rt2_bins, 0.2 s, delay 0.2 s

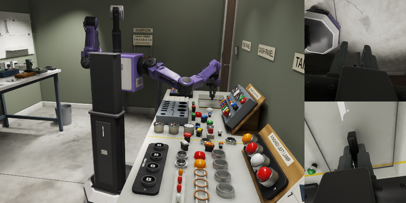R 273 -635 66, 0 0 -100, 21 -98 0, 13. L 385 394 131, 0 0 -100, 100 0 0, 28. Base. Camera -1445 -836 520, 89 34 -29, 36 -93 1

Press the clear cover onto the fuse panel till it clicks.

0 134 137 155 128 128 128 255 128 128 128 128 128 128 178 128 128 128
